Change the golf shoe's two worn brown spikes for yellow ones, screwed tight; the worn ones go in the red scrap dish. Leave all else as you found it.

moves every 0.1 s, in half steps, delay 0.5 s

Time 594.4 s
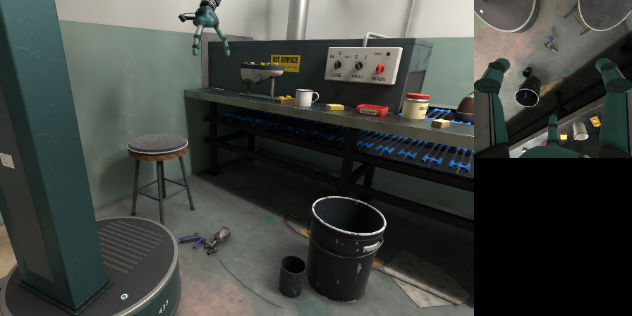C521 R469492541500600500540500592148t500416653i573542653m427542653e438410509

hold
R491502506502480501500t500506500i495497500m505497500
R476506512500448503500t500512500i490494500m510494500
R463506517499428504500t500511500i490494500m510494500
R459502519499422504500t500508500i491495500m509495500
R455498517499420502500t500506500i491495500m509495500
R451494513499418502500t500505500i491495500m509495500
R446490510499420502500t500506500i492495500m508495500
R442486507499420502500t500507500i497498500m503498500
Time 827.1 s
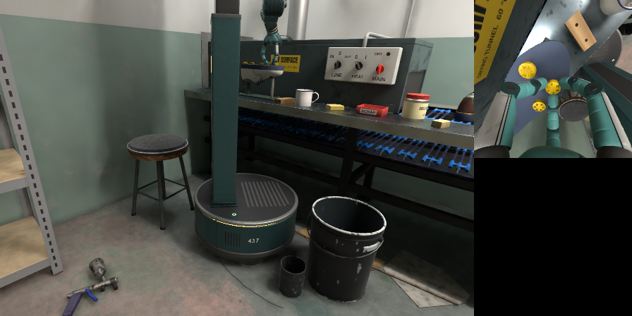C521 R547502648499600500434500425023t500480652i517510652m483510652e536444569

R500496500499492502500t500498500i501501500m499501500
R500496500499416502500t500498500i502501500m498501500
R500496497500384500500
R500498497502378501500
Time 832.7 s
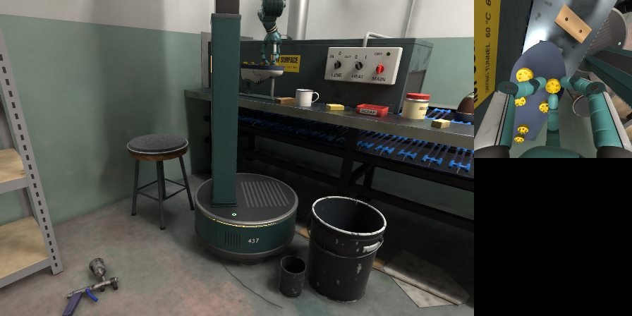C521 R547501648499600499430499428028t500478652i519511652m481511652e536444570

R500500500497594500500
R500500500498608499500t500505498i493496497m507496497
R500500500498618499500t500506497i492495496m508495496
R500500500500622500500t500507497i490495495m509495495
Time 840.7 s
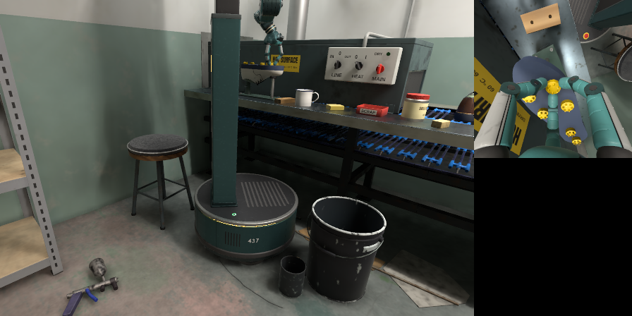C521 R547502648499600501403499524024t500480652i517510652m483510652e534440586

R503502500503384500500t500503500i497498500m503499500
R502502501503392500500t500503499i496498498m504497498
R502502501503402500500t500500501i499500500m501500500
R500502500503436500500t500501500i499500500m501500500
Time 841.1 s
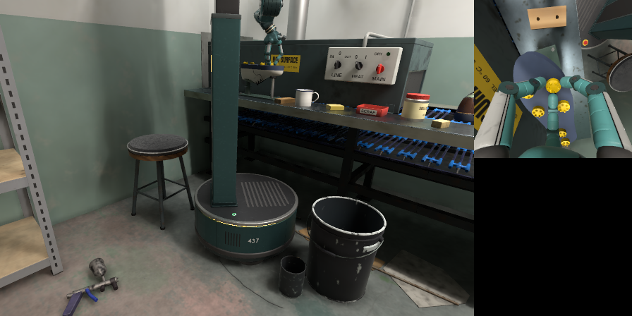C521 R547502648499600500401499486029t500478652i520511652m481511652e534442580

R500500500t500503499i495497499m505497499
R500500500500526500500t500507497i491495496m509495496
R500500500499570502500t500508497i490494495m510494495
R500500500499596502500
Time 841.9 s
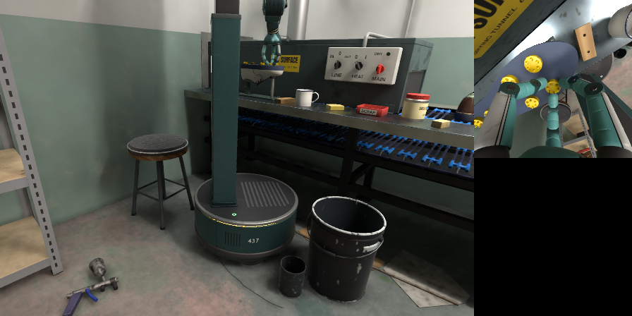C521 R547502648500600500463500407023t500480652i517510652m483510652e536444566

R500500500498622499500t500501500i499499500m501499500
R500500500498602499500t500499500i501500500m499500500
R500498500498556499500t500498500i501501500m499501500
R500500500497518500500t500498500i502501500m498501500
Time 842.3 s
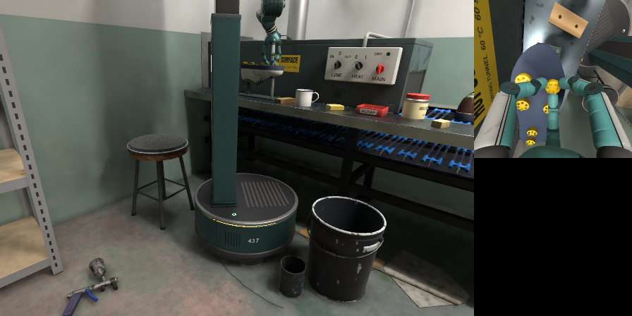C521 R547502648499600500409499459022t500480652i517510651m483510652e535443575

R500500500499502502500t500498500
hold
R500500500500480500500t500499500i501501500m498501500
R500498500500436500500t500499500
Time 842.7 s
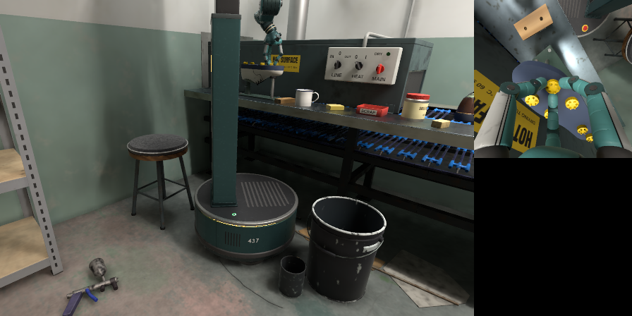C521 R547502648500600501409500541025t500479652i518510652m483510652e534439589

R500498500502398501500t500499500i501501500
R500496497502382501500
R500496497503378500500
R501500498503378500500m499500500
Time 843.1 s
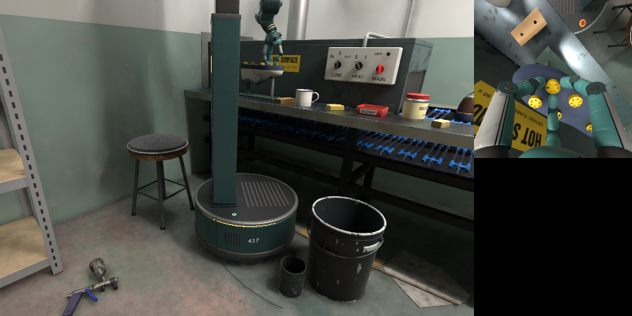C521 R547502648500600500412500548029t500477652i519511652m481511652e535439591

R501502498501382498500t500504500i497498500m503498500
R502502501503392500500
R502502501502404501500t500504500m504498500
R502502501503436500500t500502499i497498499m503498499
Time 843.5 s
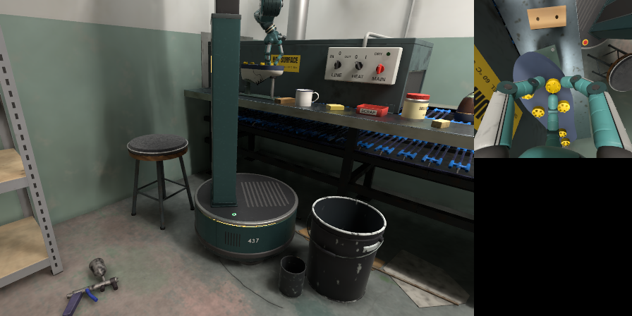C521 R547502648499600500401499486032t500476652i521512652m479512652e535442580

Rt500506498i493496497m507496497
R501502498500526500500t500506497i491495496m509495496
R501502498499570502500t500506498i491495496
R498500499497596500500m509495496
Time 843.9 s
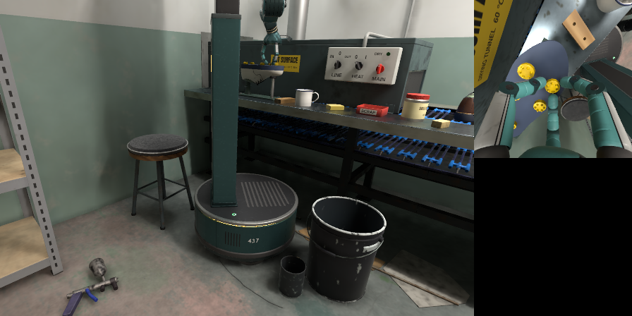C521 R547502648500600500445499416027t500479652i519511652m481511652e536444568

R498500499498610499500t500507498i491495496
R500502500498618499500t500507497
R500500500500620500500
R500500500500620500500t500504498i494497497m506497497
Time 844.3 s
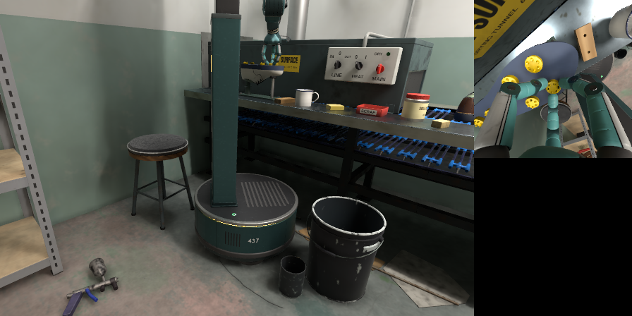C521 R547502648500600501463500407023t500481652i517510652m483510652e536444566

R500500500499622502500t500501500i499499500m501499500
R500500500497586500500t500499500i501500500m499500500
R500498500498494499500t500498500i501501500m499501500
R497498500500414500500t500498500i501501500m498501500
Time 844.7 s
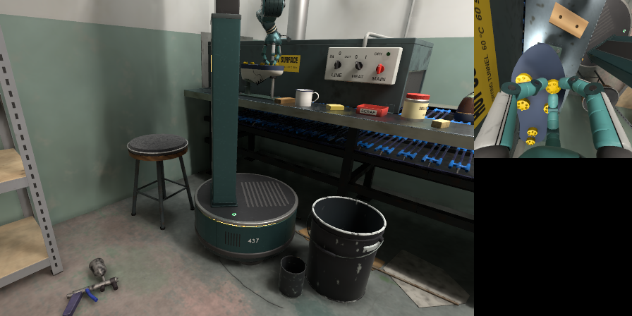C521 R547502648499600500409499459022t500481652i517510652m483510652e535443575

R498498499500382500500t500498500i502501500m498501500
R501496498500378500500t500498500m498501500
R501498498502378501500t500499500i500500499
R500502500503384500500t500503500i497498500m502499500
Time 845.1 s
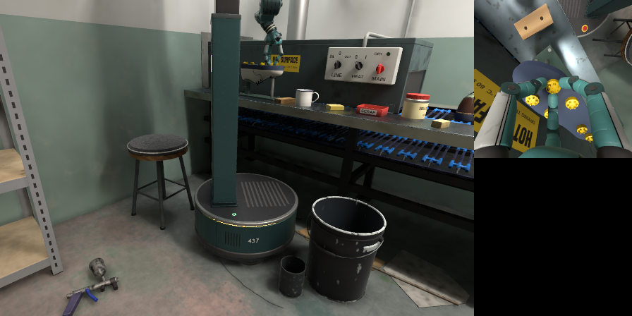C521 R547502648499600501407499537024t500480652i518510652m482510652e534440589

R502504501503392500500t500503499i497498499m504498499
R502502501503402500500t500500501i501500501m500500501
R502500501503436500500t500500501i500500501m500500501
Rt500503499i496497498m504498498
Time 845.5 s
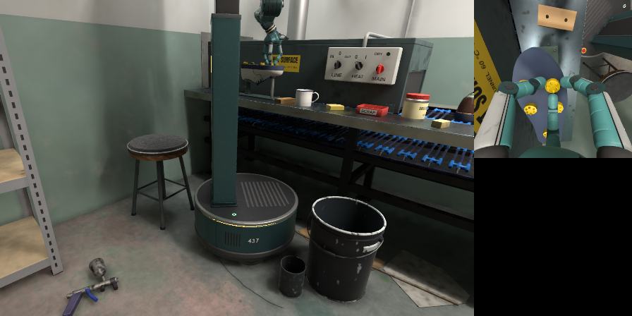C521 R547502648499600499403499475028t500478652i520511652m481511652e535443577

R501502498500526500500t500508497i490494496m510494496
R500502497499570502500t500509496i489493494m511494494
R498500499499596502500i490494496m510494495
R500500500498610499500
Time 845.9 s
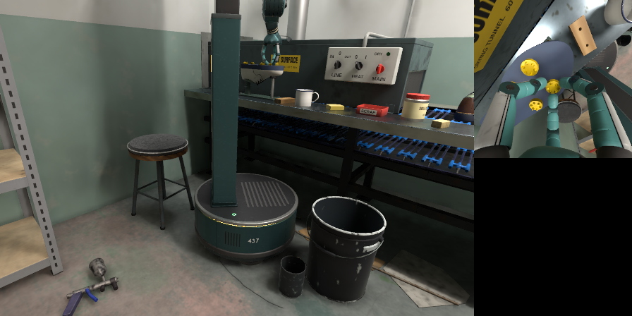C521 R547502648500600500461499408026t500479652i518511652m482510652e536444566

R500500500498618499500
R500500500498622499500
R500500500500622500500t500504498i494497497m506497497
R500500500500620500500t500501500i499499500m501499500
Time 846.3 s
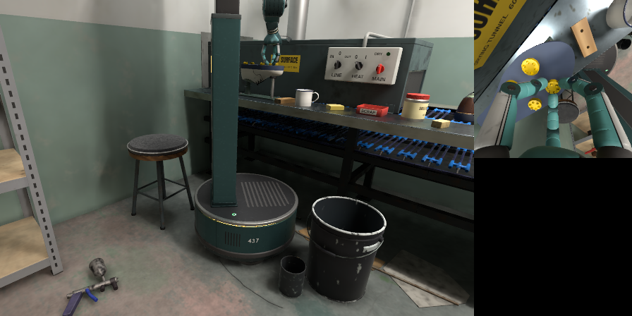C521 R547502648500600500457500410023t500481652i517510652m483510652e536444567

R500500500498602499500t500499500i501500500m499500500
R500500500497556500500t500499500i501501500m499501500
R500500500499518502500t500498500i502501500m498501500
Rt500498500
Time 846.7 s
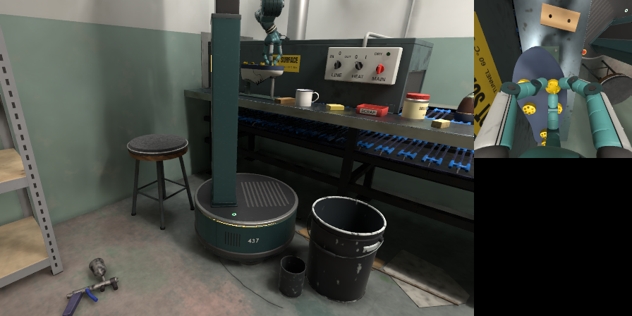C521 R547502648499600500402499481022t500481652i517510652m483510652e535442579

hold
R499500502500482500500t500498500i502501500m499501500
R499498502500438500500
R500496500500400500500t500498500m499501500
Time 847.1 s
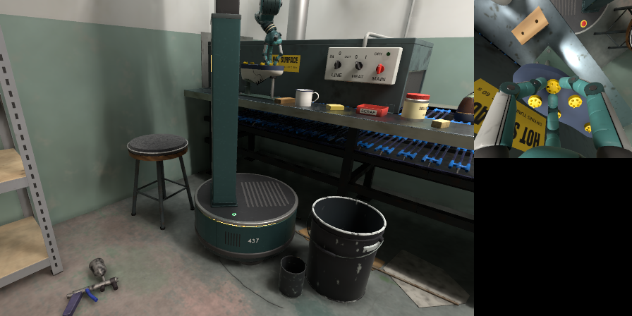C521 R547502648500600501411500545025t500480652i518510652m482510652e535439590

R500496497500386500500m499501500
R500498497501386498500
R501500498503386500500
R501502498502388501500
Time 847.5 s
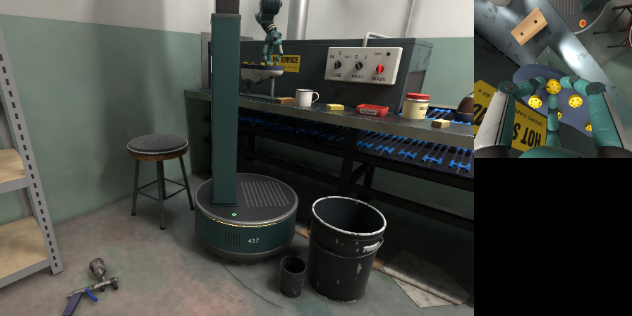C521 R547502648499600500410499544029t500477652i520511652m480511652e535439590

R500504500502392501500
R502504501503404500500t500502500i498499500m502499500
R503502502503442500500t500504500i496498500m504498500
R503500500501478498500
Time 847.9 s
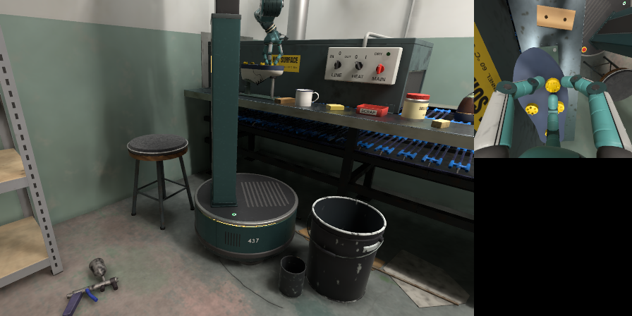C521 R547501648499600499402499478032t500475652i521512652m479512652e535443577

Rt500504500i496498500m504498500
Rt500504500i500500499m499500500
Rt500504501i501500500
Rt500502499i494497498m505497498
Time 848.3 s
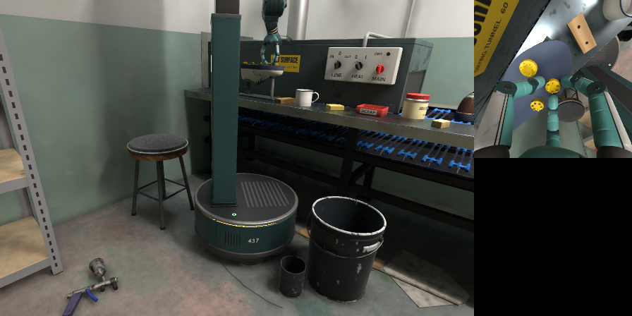C521 R547502648499600500455499411032t500476652i521512652m479512652e536444567

Rt500508496i486492494m513492494
Rt500514492i480488489m520488489
Rt500515492i480488488m520488488
R500502500m519489489
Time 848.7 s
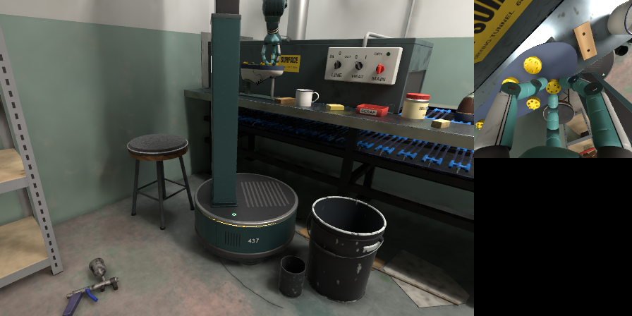C521 R547502648500600500464500407025t500481652i518511652m481511653e536444566

R500504500
R500506500500506500500t500513493
R498506499499536502500
R498506499499566502500
R498506499500582500500
R498506499498586499500
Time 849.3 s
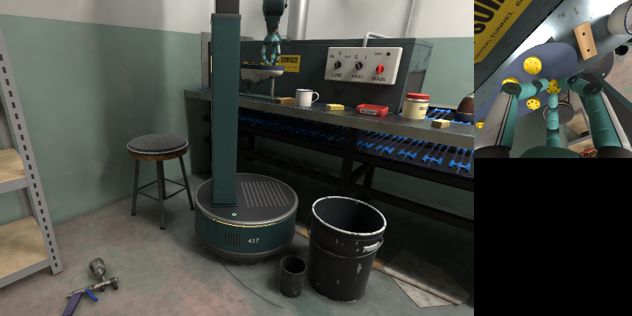C521 R547502648500600500464500407021t500483651i516509652m483510652e536444566

R500506500498588499500
R500506500500588500500
R500506500500580500500
R499506502497572500500
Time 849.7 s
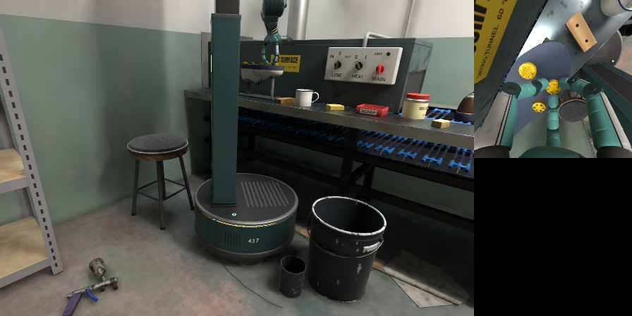C521 R547502648499600500443500418021t500482651i516509652m483510652e536444568

R499506502497570500500
R499504502500570500500
R499504502500570500500i481488489m518488490
R499506502498564499500i481488489m518488490
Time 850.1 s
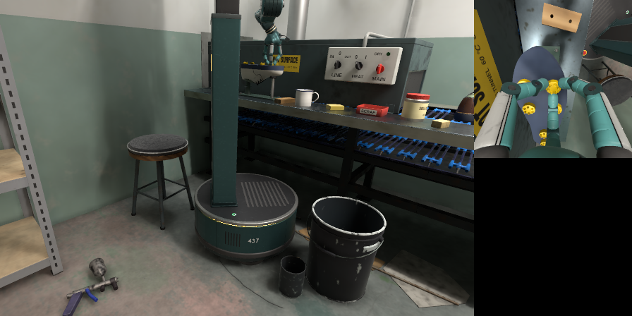C521 R547502648500600501403500475021t500482651i516509652m483510652e535443576

R499504502498542499500i481488489m518488490
Rt500510495i486490492m514491493
R502502501499506502500t500504498i495497498m504497498
R501498498t500501500i501500500m499501500
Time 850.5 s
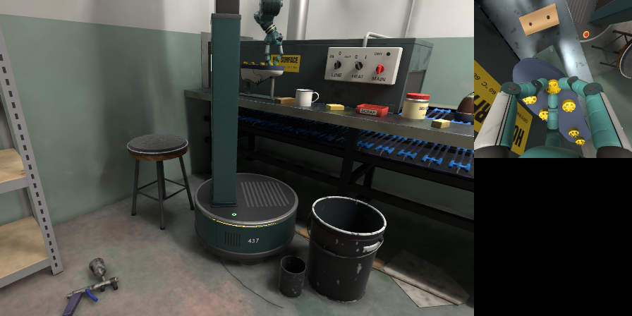C521 R547502648500600501403500524021t500482651i516509652m484509651e534441586

R501498498t500499500i501501500m498501500
Ri501501500m498501500
Rt500498500i502501500m498501500
Rt500495500i505503500m496502500
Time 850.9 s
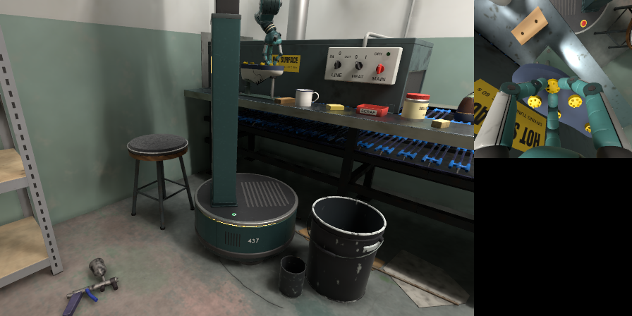C521 R547502648500600500411500546021t500481651i516509652m484509651e534439591

Rm496502500
Rt500496500
R500496500t500498501m498501501
R500478500504496501500
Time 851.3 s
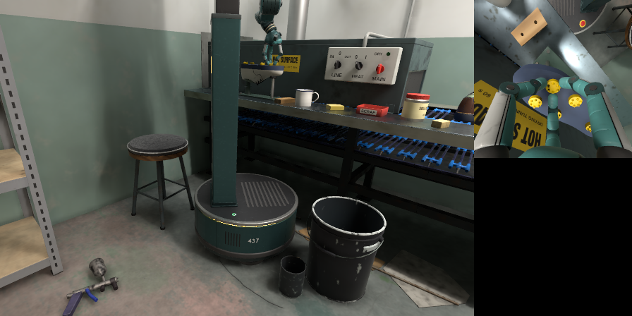C521 R547502648500600500412500547025t500480651i518510652m482511652e535439591

R500460500506486502500t500496500i503502500m496502500
R500450500500468500500t500491500i508505500m492505500
R500448500497448498500t500486500i512507500m488507500
R500452500497436498500t500483500i515509500m485509500
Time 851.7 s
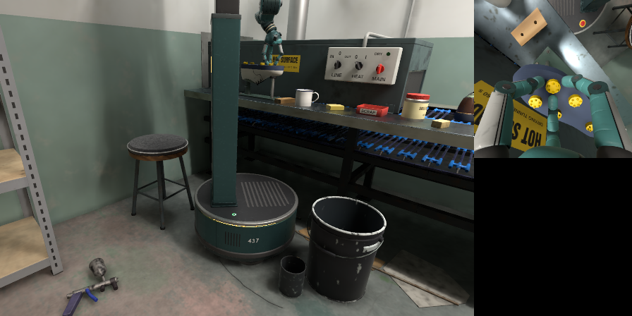C521 R547502648500600500412500548034t500475652i522513652m478513652e535439591

R500456500498432499500t500483500i516509500m484509500
R500460500500430500500t500483500i516509500m484509500
R501460498500430500500t500488500
R501462498500430500500
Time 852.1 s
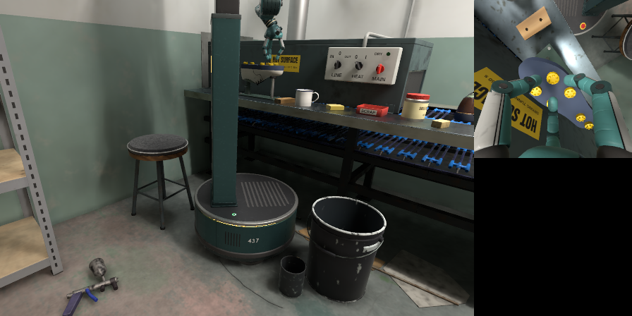C521 R547493648499600501405499532048t500467652i528516652m472516652e535440588

R501460498500430500500
R500458500501432498500
R500458500501434498500
R500460500500444500500
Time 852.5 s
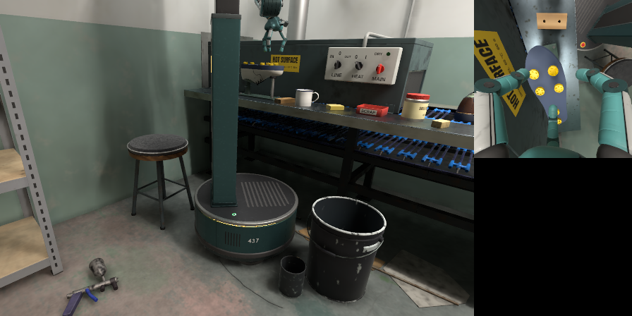C521 R547484648499600500402500482091t500446652i546527653m454527653e534442582

R501466498500458500500
R501480498500476500500
hold
hold
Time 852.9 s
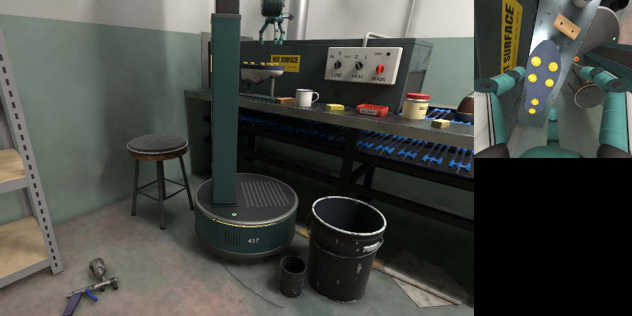C521 R547475648500600500423500436099t500442652i550529652m450529653e535443577

hold
B500500502
B498500508
B496500516
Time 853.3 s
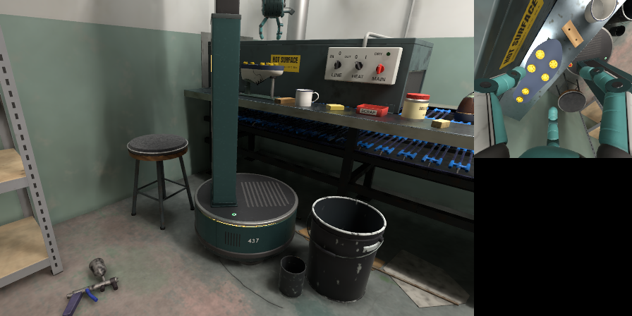C521 R547469648500600501442501419099t500442652i550529652m450529653e536443576

B494500524
B492500531
R497500500 B489500539
R497500500 B487500546
B486499552
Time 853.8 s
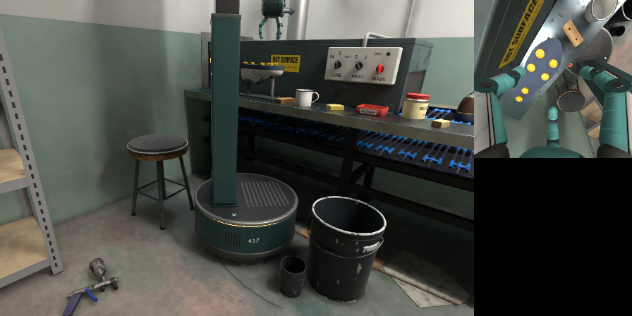C521 R547469648500600501443500418099t500442652i550529652m450529653e535443576

B485499558
B483499564
B482499569
R498498499 B481499573
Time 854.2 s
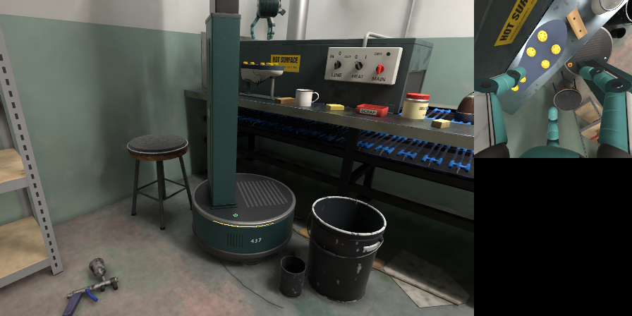C521 R536469650500600500450500413099t500442652i550529652m450529653e530443577

B480499577
R498500499 B479498578
B479498580
B480498579
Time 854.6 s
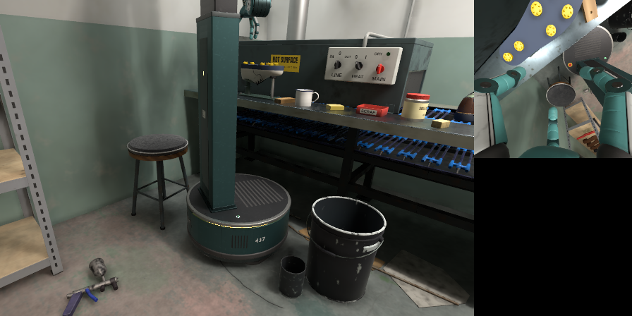C521 R510469651500600500468500405099t500442652i550529652m450529653e520443578

B480498578
B480498577
B480498575
B482498571
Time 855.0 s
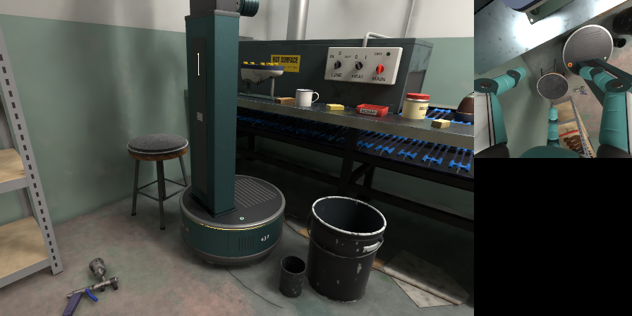C521 R479469645500600500491500400099t500442652i550529652m450529653e507443577

B483498567
B484499563
B485499557
B487499552
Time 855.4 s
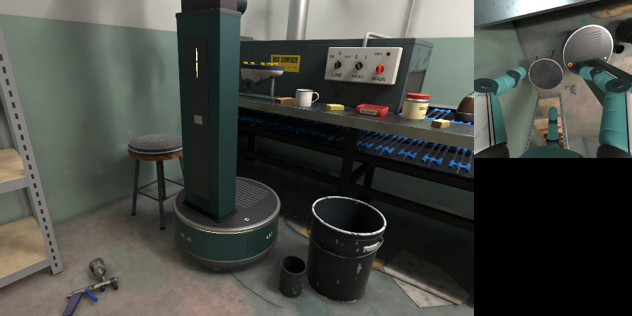C521 R451469631500600500516500401099t500442652i550529652m450529653e494443572

B489499546
B490499539
B492499531
R502500501 B495499523
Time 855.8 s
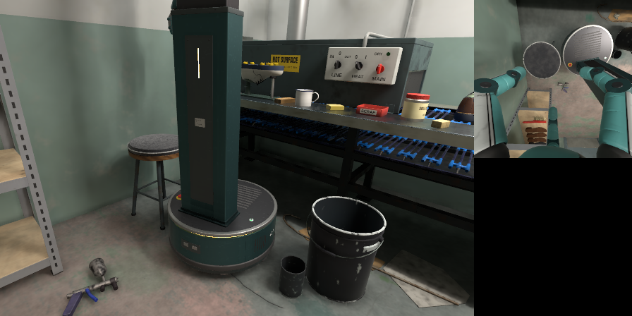C521 R429469614500600500537500407099t500442652i550529652m450529653e484443565

B497499515
R502500504
B495499504
B487499505
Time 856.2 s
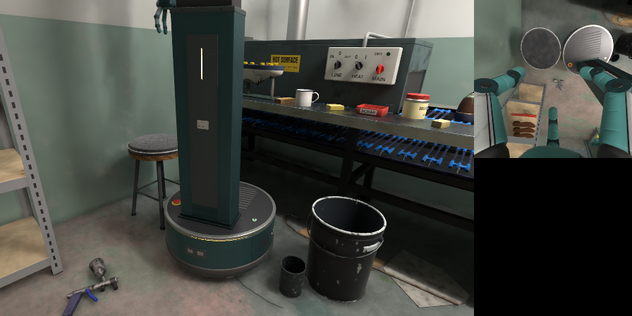C521 R417469600500600500549500413099t500442652i550529652m450529653e478443559

B476499504
B466499499
B457500496
B450500497
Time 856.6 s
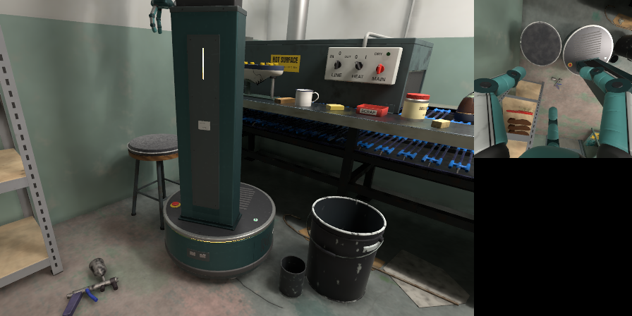C521 R414469595500600500553501415099t500442652i550529652m450529653e476443557

B443501500
B438501503
B434501505
B431501507
